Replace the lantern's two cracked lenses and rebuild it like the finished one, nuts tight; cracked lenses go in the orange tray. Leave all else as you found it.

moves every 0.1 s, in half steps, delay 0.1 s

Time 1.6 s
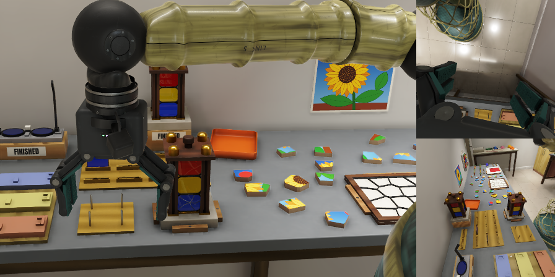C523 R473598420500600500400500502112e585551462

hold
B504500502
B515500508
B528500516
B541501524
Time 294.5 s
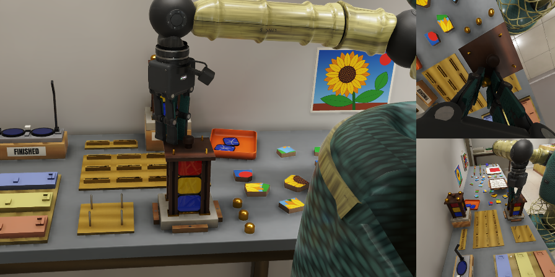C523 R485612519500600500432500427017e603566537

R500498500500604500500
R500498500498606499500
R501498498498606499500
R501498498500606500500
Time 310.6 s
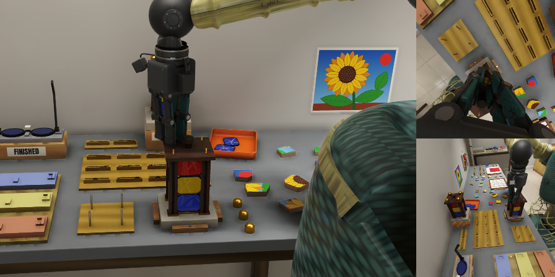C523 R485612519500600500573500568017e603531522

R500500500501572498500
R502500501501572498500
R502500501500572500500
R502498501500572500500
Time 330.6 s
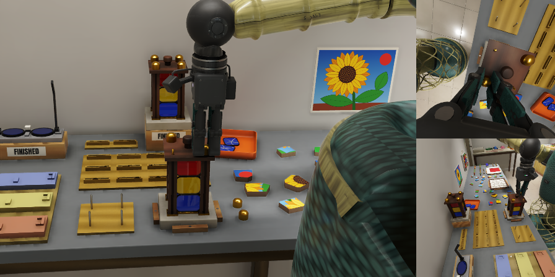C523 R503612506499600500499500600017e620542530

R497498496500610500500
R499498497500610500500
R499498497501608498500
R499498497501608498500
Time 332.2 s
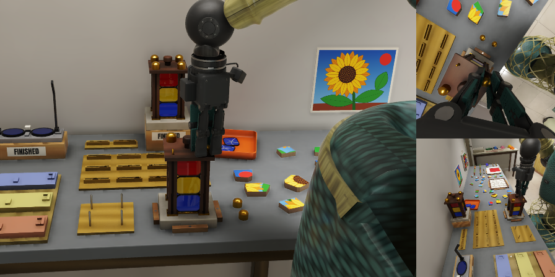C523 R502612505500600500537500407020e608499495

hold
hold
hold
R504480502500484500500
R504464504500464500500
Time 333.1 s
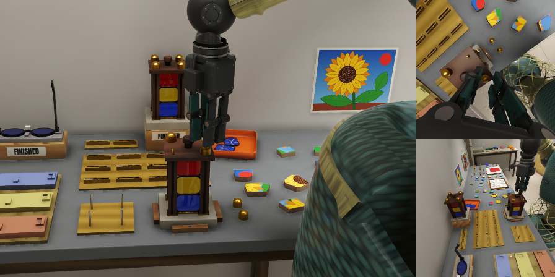C523 R503606506500600500575500434025e614505502

R499500497500396500500
R499500497500396500500
R500500500500396500500
R500502500498396499500
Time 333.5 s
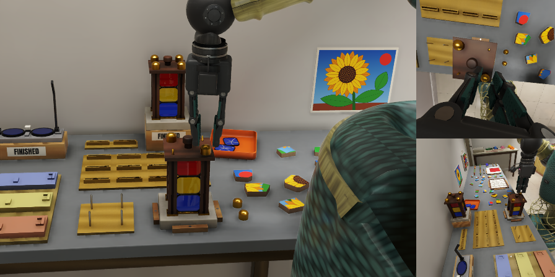C523 R503606506500600501600500506025e618517514

R499502497498398499500
R498500499500398500500
R498500499499396502500
R501500498499396502500
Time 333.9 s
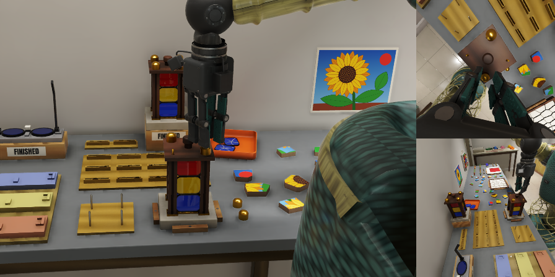C523 R503606506500600500567500574025e620529523

R500502500500398500500e500556531
R499500497500396500500
R498500499500396500500
R500500500500398500500
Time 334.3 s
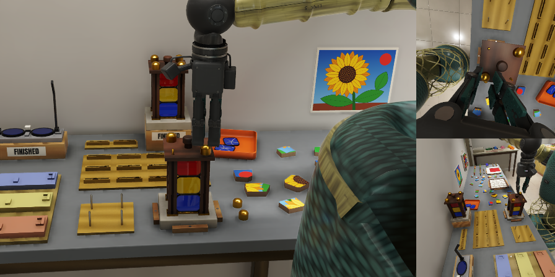C523 R503606506500600500495500600025e620541530

R499500497500398500500
R498500499500398500500e494550522
R498502499500396500500
R500502500500396500500
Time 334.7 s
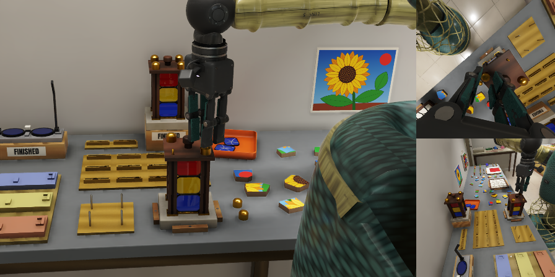C523 R503606506500600500426500568025e619551534

R501500498500396500500
R499500497500396500500
R498500499500398500500e491546513
R500500500500398500500
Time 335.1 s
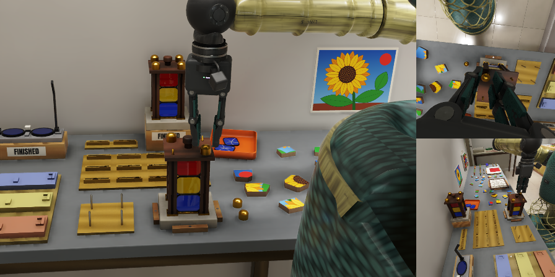C523 R503606506500600500400500496025e618560538

R500500500500396500500
R498500499500396500500
R498500499500398500500
R500504500500402500500
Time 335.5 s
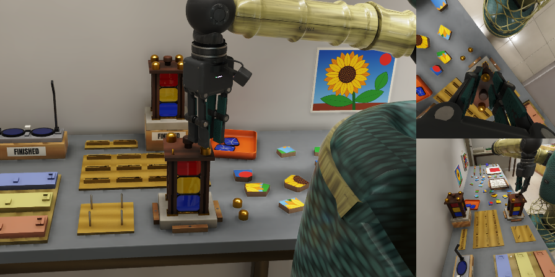C523 R503606506500600500432500427025e616569540

R500516500500424500500e504504502
R501526498500452500500e507492499
R501524498500476500500e506500501
R500516500
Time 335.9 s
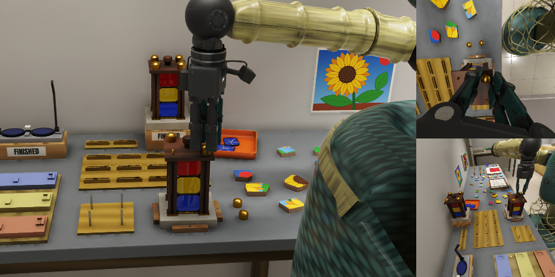C523 R503609506500600500482500402025e616571540

hold
hold
R500500500
hold
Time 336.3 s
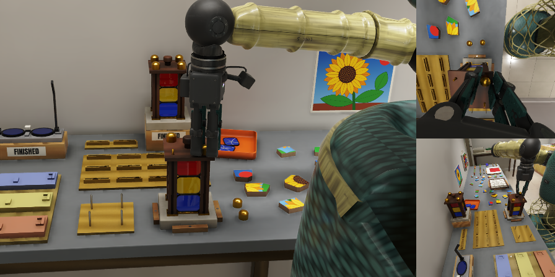C523 R503612506500600500485500401025e616572540

hold
hold
R497500501500500500483
hold
hold
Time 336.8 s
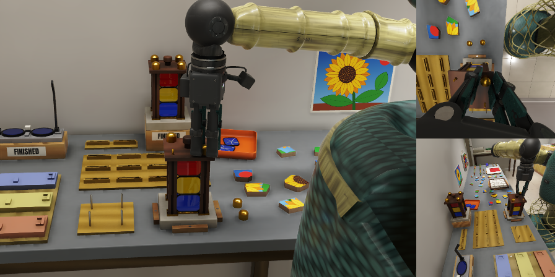C523 R503612506500600500485500401024e616572540

hold
R498500499502506501500
R498500499500542500500
R498500499500582500500
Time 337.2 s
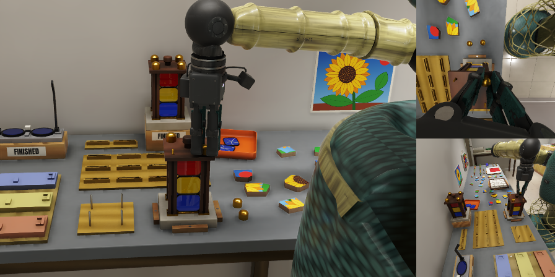C523 R503612506500600500484500401017e616572540

R498500499500600500500
R498500499500604500500e506468492
R498500499500604500500
R498500499500604500500
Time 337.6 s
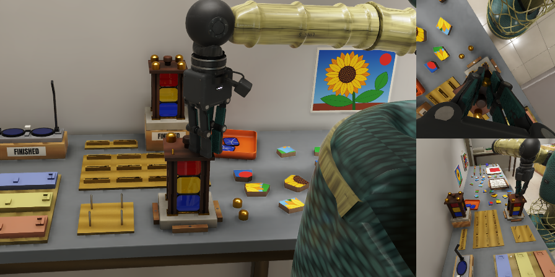C523 R503612506500600500425500434017e618565539

R498500499501604498500
R498500499501604498500
R498500499500604500500e502464487
R498500499500604500500
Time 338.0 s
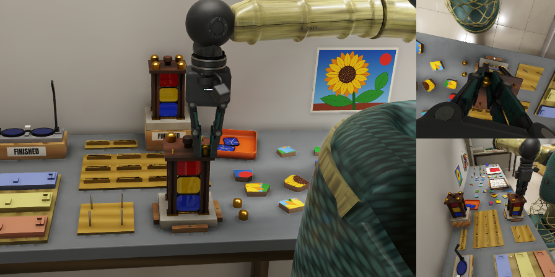C523 R503612506500600500400500506017e619556536

R498500499500606500500
R498500499500608500500
R498500499500606500500
R498500499501608498500
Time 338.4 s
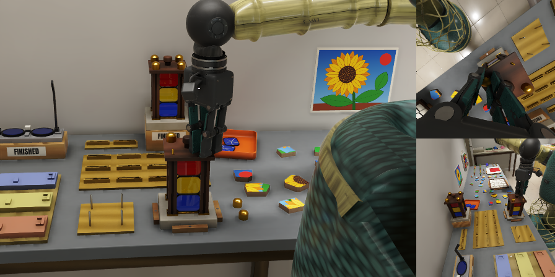C523 R503612506500600500435500576017e620546532

R498500499499610497500
R498500499500608500500e497454474
R498500499500608500500
R498500499500610500500
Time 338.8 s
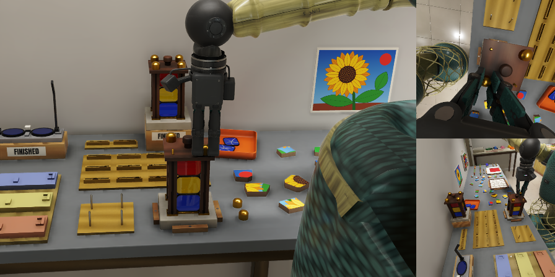C523 R503612506500600500511500599017e619535527

R498500499501610498500
R498500499501608498500
R498500499501608498500
R498500499501610498500
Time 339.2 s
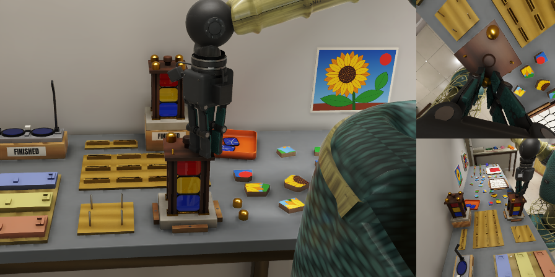C523 R502612506500600500580500560017e618523519

R498500499501608498500
R498498499501608498500
R498498499501610498500
R500498500501610498500
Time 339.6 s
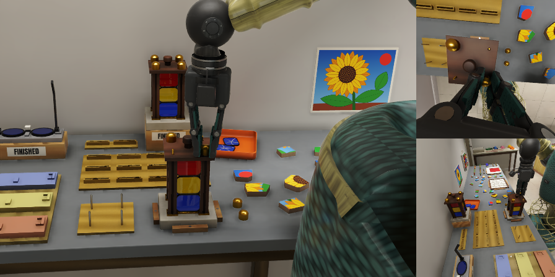C523 R502612506500600500598500482017e614510508

R500498500501608498500
R500498500501608498500
R500498500501586498500
R500498500501542498500
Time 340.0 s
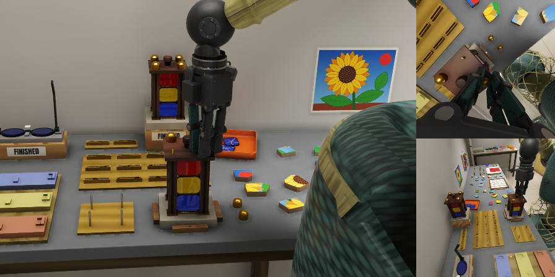C523 R502612506499600499554500416017e607498493

R499498502501510498510
R499498502501500498508
hold
hold
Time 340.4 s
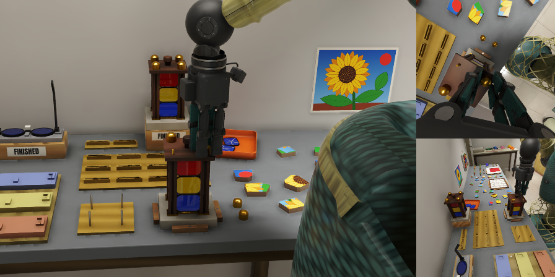C523 R502612506500600500537500407027e605495489

hold
hold
R500480500500484500500
R500464500500462500500
R503472499500436500500
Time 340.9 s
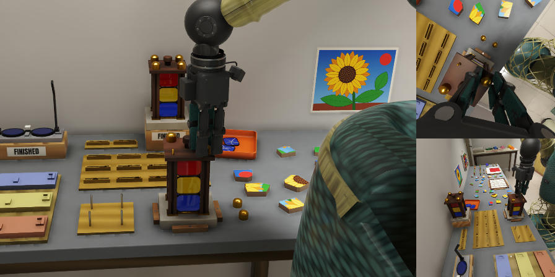C523 R502610506500600500542500409025e606495489

R503492499500414500500
R500502500499402502500
R498502499497400501500
R498500499500400500500
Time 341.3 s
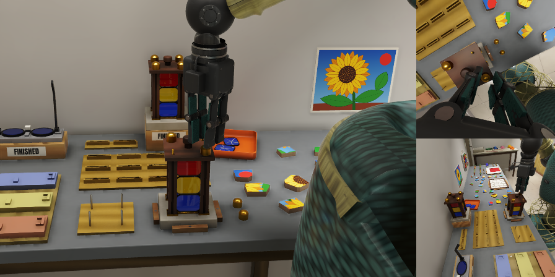C523 R502607506500600500586500448025e613503500

R498500499500400500500
R499500497500402500500
R500502500500402500500
R500502500500400500500
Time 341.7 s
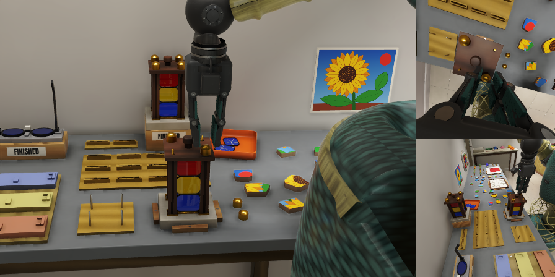C523 R502606506500600500598500521025e617515513

R498500499500400500500
R499500497500400500500
R501500498500402500500
R500502500500400500500
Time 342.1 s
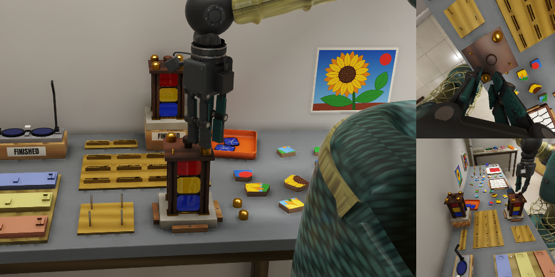C523 R502606506500600500557500582025e619527522

R500500500500400500500
R498500499500402500500
R499500497500400500500
R498502499498400499500
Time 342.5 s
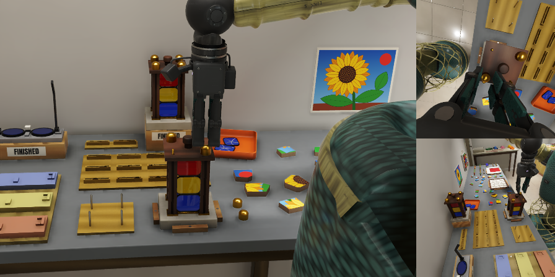C523 R502606506500600501486499599025e620538528

R500504500500406500500e497552525
R500516500500428500500
R501528498500452500500
R499526497500476500500
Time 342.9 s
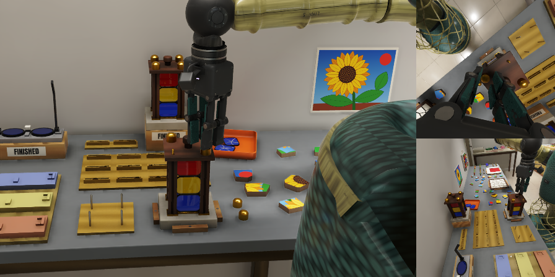C523 R502608506500600500428500569025e619548533

R498516499500492500500
hold
hold
hold
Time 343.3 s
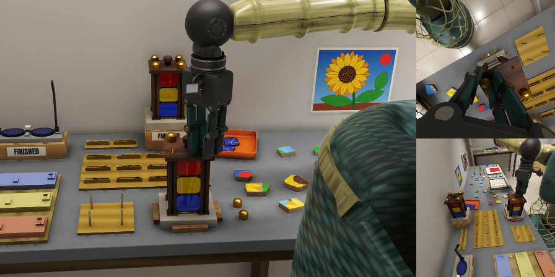C523 R502612506500600500420500560025e619551534

R502498501
R503498504500500500484
hold
hold
hold
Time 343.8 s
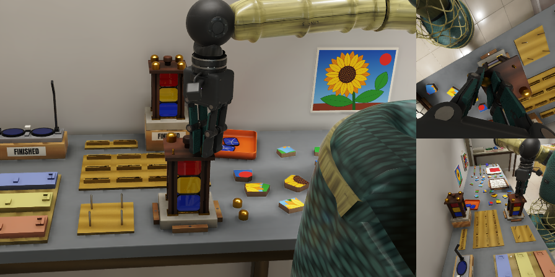C523 R503612506500600500420500560017e619551534

R500500500500508500500
R500500500500544500500
R500500500500584500500
R498500499500602500500
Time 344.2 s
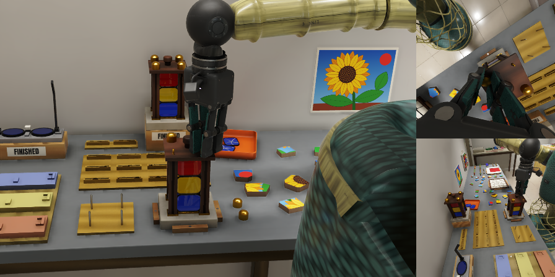C523 R503612506500600500430500571017e620549534

R498500499501606498500e502454479
R500500500501606498500
R500500500501606498500
R500500500501606498500
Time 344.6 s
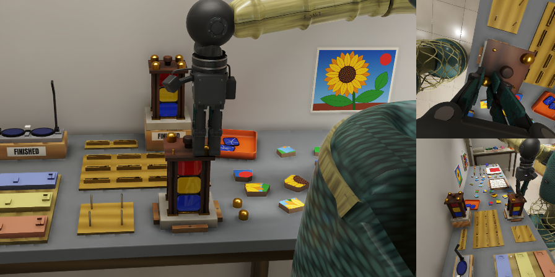C523 R503612506500600500500500600017e620539529

R500500500501606498500
R500500500500606500500
R500500500501604498500
R500500500501604498500e488446461
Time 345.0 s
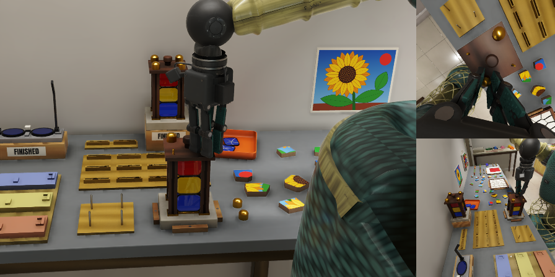C523 R503612506500600500572501569017e619527522

R500500500501606498500
R500500500501606498500
R500500500501602498500
R500500500501590498500
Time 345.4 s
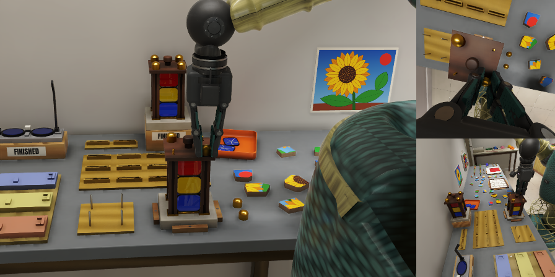C523 R503612506500600499600500497017e616515513

R500500500501572498500
R500500500501550498500
R500500500501532498500
R500498500500524500500
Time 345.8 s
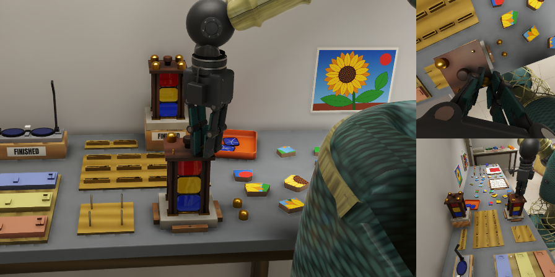C523 R503612506500600500584500446017e613507504

R500498500500524500500
R500500500500496500500
hold
R500500500500492500500
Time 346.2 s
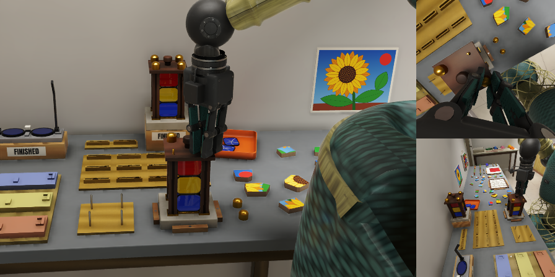C523 R503612506500600500579500438017e612505502

hold
hold
R500500500500512500500
R500500500500524500500
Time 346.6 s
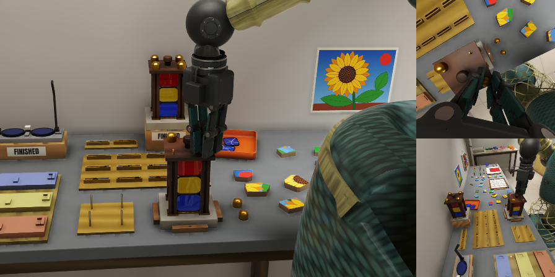C523 R503612506500600500580500440017e612505503

R500500500500520500500
hold
hold
R500500500500502500510
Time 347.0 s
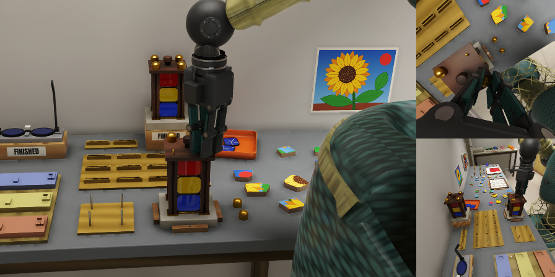C523 R503612506500600500574500433017e611504501

R500500500500502500507
hold
hold
R500496500
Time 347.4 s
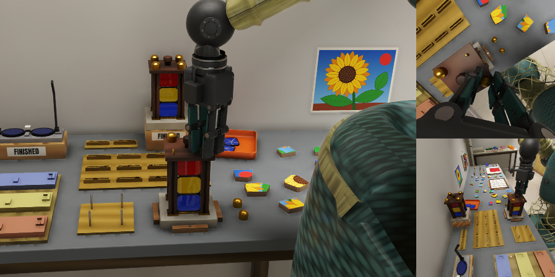C523 R503612506500600500573500432024e611504501

R500478500
R500458500500496500508
R509452509500478500500
R520458519500456500500
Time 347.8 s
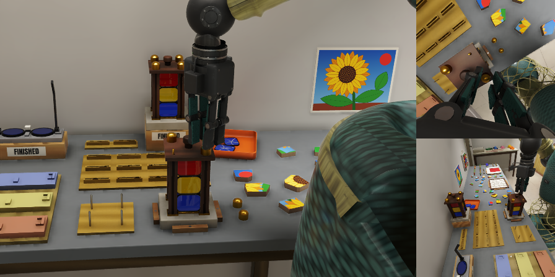C523 R503606506500600500576500435029e613503500

R525472526500428500500
R528484529500408500500
R528494529500400500500
R528498529500398500500
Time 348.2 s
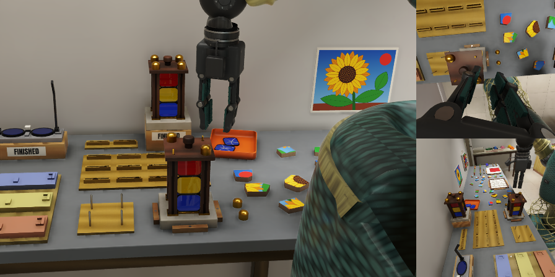C523 R509600512500600500599500486032e623510508

R529504528500396500500
R527510527500396500500
R523518525500398500500
R521526521500398500500
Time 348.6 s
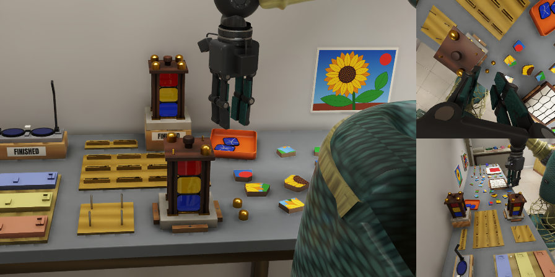C523 R515601518500600500580500560032e632523519

R516532517500398500500
R513536513500398500500e516570539
R511540510500398500500e512568535
R509542509500396500500e509566531
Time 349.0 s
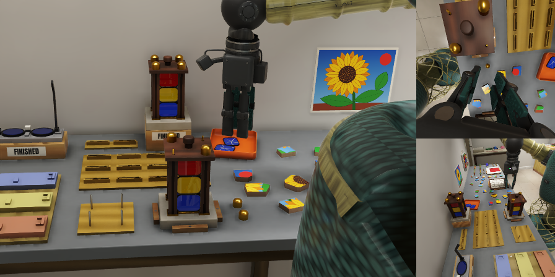C523 R518609522500600500517500599032e637538528

R506540505502398501500e506562528
R504540504502398501500e506560525
R504540504500398500500e503558521
R503542504500398500500e504558520
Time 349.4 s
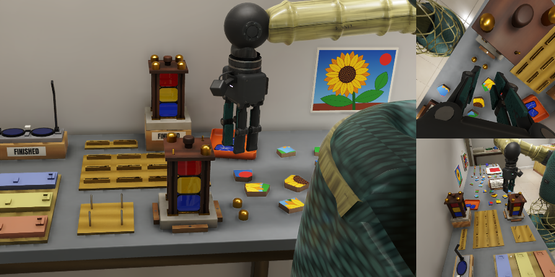C523 R520618523500600500443499582032e639552534

R502542501500398500500e502556519
R502542501500400500500
R502546501500410500500
R500552500500426500500
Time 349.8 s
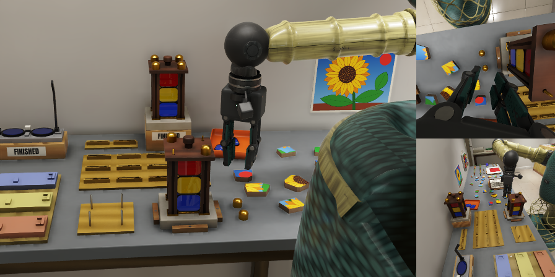C523 R521627524500600500402500521032e640564538

R501560498500456500500
R501564498500484500500
R500556500e498538508
R500540500e497528505
